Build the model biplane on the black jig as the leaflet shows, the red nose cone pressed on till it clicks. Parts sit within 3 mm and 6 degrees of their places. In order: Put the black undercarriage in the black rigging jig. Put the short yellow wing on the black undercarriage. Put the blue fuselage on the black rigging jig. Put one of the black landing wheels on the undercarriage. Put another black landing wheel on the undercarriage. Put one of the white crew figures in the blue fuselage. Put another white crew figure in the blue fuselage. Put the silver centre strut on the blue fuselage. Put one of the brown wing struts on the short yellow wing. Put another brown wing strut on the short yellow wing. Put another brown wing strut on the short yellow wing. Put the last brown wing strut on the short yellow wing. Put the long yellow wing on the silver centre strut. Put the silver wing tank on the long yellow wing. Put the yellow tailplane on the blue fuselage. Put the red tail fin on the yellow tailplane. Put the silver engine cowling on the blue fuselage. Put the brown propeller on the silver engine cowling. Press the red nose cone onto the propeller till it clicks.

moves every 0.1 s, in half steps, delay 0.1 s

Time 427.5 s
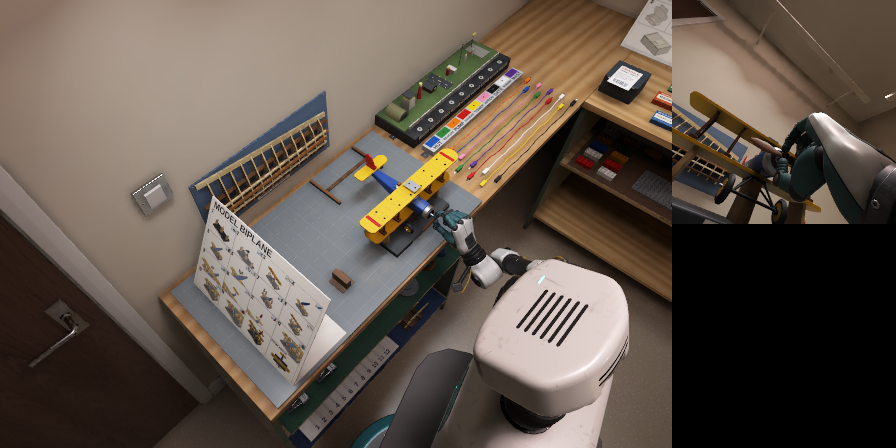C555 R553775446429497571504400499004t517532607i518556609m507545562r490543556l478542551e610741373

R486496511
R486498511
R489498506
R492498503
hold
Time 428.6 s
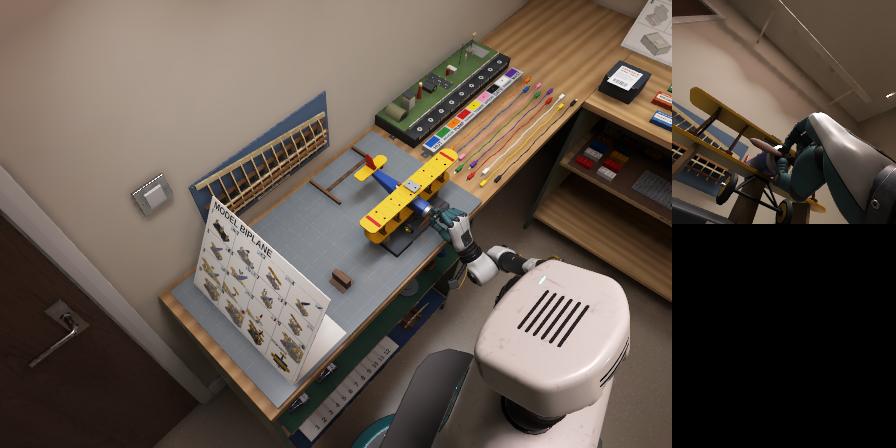C555 R551775448429497571504400499004t517532607i518556608m507545562r490543556l478542551e608742374

Rt500496501i500503500
Rt500496500i500503500
hold
hold
R499496496i500502500
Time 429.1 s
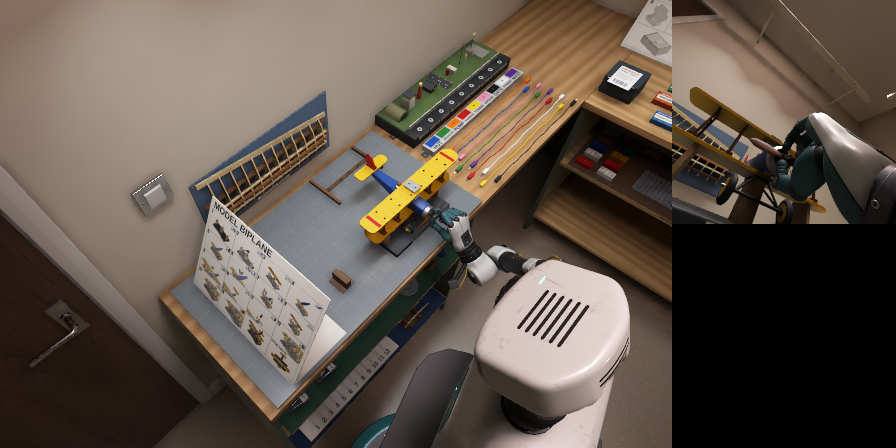C555 R551775448429497571504400499008t517529606i519559608m507545562r490543556l478542551e608742374

R504496491t500499500i499502500
R516496479i499503500m500500501r500500501l500500501
R529496468t500503500i499503500m500499505r500498503l500498504
R530498466i500502500m500498507r500497504l500499503
R525498471t501503500m500498507r500497504l501498505
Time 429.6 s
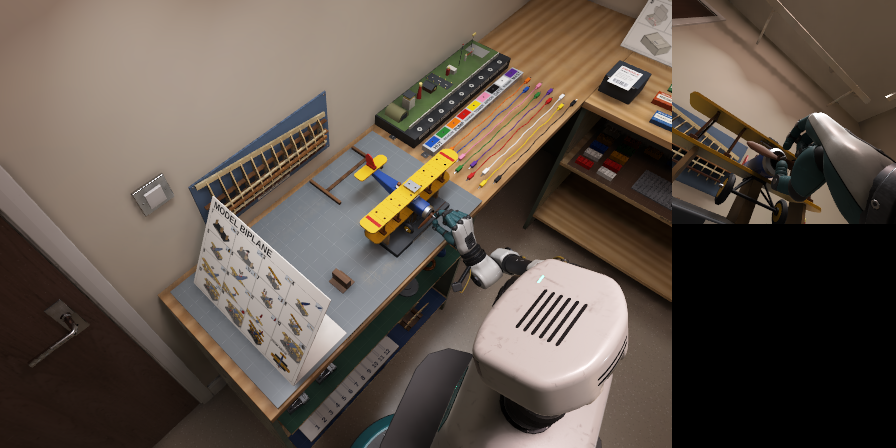C555 R555775444429497571503400499009t517529607i518562608m507545565r490542558l478541553e613740372

R513496483m500499507r500499506l500500503
R503496493l500500503
Rl500500502
Rr500500502
Rm500501501l501500501
